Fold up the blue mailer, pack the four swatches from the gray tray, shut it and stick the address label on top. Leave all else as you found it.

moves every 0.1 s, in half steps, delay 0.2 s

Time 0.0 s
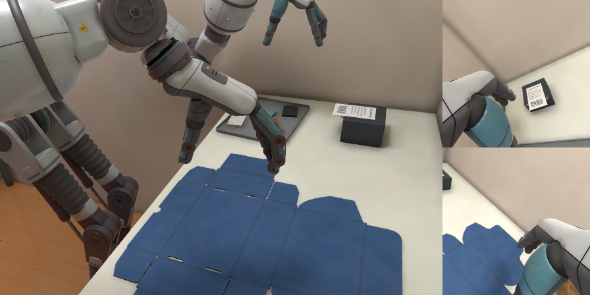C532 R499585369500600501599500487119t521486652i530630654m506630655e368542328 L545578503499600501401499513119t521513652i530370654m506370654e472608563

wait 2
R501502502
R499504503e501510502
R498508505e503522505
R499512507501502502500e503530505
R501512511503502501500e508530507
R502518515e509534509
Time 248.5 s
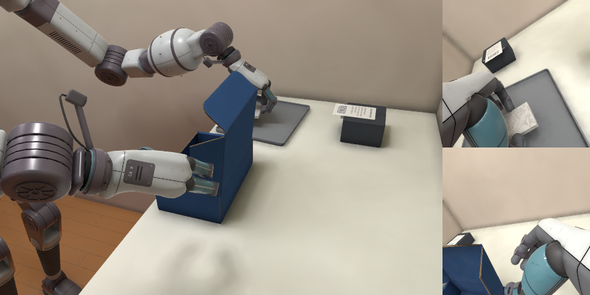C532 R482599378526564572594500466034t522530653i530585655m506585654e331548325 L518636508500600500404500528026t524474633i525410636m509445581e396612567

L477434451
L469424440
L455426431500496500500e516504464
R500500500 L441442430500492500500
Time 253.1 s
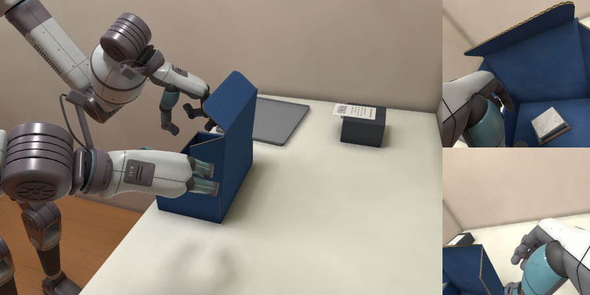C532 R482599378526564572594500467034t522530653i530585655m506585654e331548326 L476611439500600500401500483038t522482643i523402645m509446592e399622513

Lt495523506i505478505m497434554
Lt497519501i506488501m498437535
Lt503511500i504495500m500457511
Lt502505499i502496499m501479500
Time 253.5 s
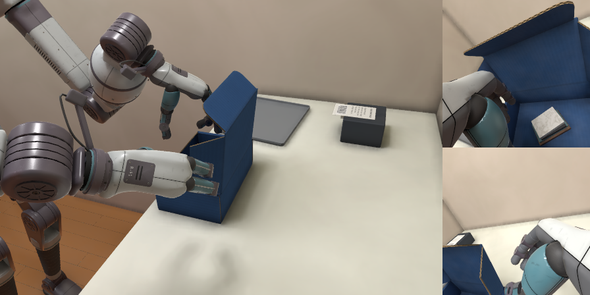C532 R482599378526564572594500466034t522530653i530585655m506585654e331548326 L476611439500600500401500483096t520506653i527376655m505403651e399622513

hold
Li500497499
Lt499501500
hold
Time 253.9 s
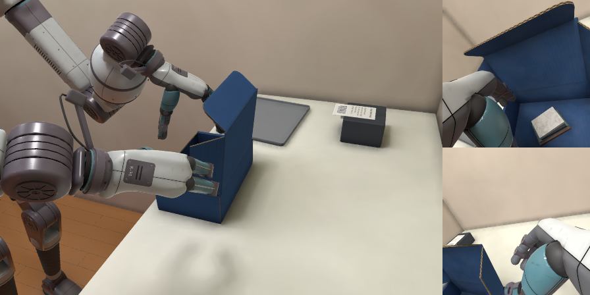C532 R482599378526564572594500467034t522530653i530585655m506585654e331548326 L476611439500600500401500483119t522513652i530371654m506371654e399622513

hold
hold
L502496524494504501500t500498500i500506501m500502500
L503494551488506500500t500495501i500509501m500506500
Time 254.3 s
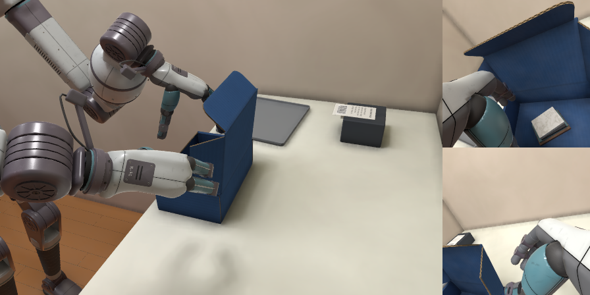C532 R482599378526564572594500467034t522530653i530585655m506585654e331548326 L476611439500600500401500483119t521514652i530370653m506370654e399622513

L505492579482510501500t500492501i500511501m500509500
L506490597479512503500t500491501i500510500m500510500
L507488608474512503500t500490500i500510500m500511500e463514589
L510490604474514503500t500489500i500511500m500511500
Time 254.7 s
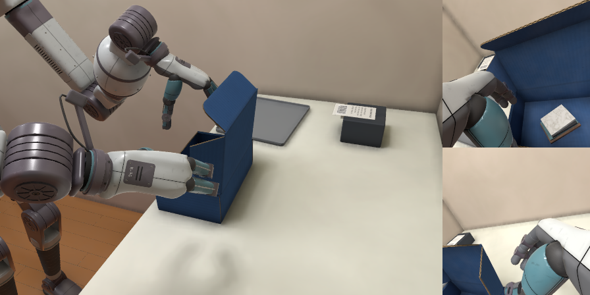C532 R482599378526564572594500467034t522530653i530585655m506585654e331548326 L477610448499600493401499488111t522509653i530380655m506376654e395624522

L516490592474516503500t500489500i500511500m500511500
L526490575471516502500t500489500i500511500m500511500
L533492555470516503500t500489500i500511500m500511500
L539492538470516503500t500489500i500511500m500511500
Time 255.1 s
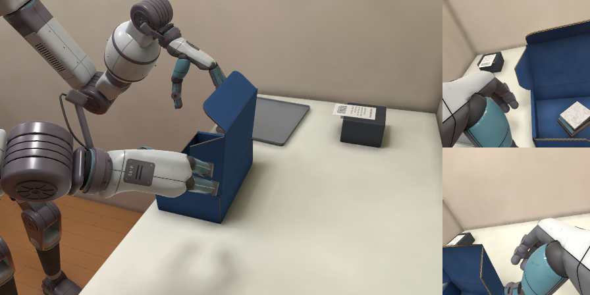C532 R482599378526564572594500466034t522530653i530585655m506585654e331548326 L480606471495596472400495501081t522494653i530395655m506391654e387627539

L544492526471516502500t500489500i500511500m500511500
L546494518471516502500t500490500i500511500m500511500
L546494513470516503500t500490500i500505500m500511500
L548494512470514503500t500491500i500504500m500505500
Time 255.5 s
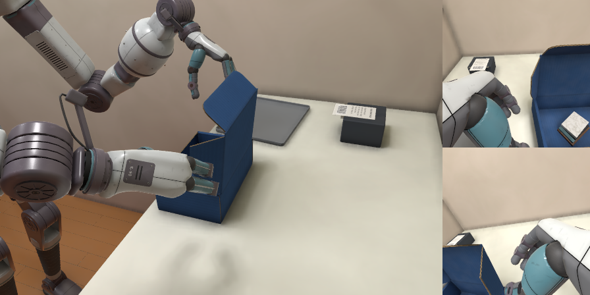C532 R482599378526564572594500466034t522530653i530585655m506585654e331548325 L488604478488587452401494515053t522481653i530409655m506405654e386626543

L552494508470514503500t500497500m500505500
L558494502470516503500t500496499i500507499m500502499
L571490488473514501500t500501500i500501500m500501500
L578488475478510501500t500497500m500501500e562470459
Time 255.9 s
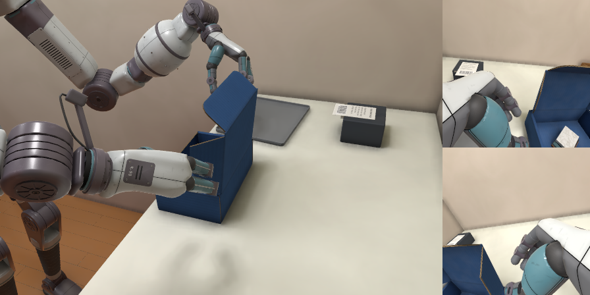C532 R481599378526564572594500466034t522530653i530585655m506585654e331548325 L498602479479574436404497528038t522472653i530415655m506414654e391624541

L567490465487506501500t500493499i500503499m500502500
R503500501 L549494461t500500501i500499500m500501500
R509500509502500504500 L529496454503498505500t500499500i500501500
R520498519502502508500 L517496447506498511500t500502501i500497501
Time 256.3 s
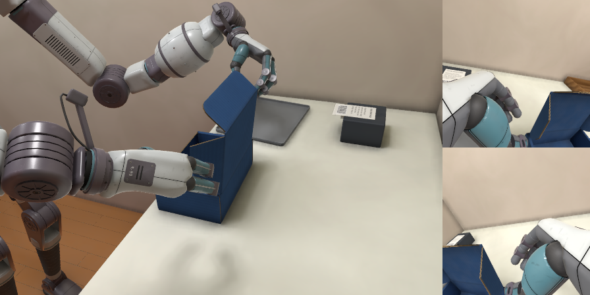C532 R482599378526564572594500466034t522530653i530585655m506585654e331547326 L512600474472564428407500536033t522469653i530416654m506415654e403618534

R535498531504502511500 L509498442506498511500
R543498540505502513500e556480526 L506502444505498509500
R538502548503502510500e552478524 L497502445503500505500
R531496552 L487498443501500502500
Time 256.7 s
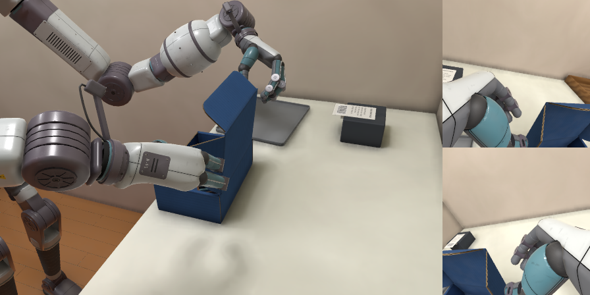C532 R486599382523564573594505466034t522530653i530585655m506585654e337546328 L516599463469564430407493535033t521469653i530416655m506416654e409614528

R521500555 L479500445
R521496555500500500500 L478498448
R521498550t500501500 L485500451
R522500545t501501500e531486519 L489502456
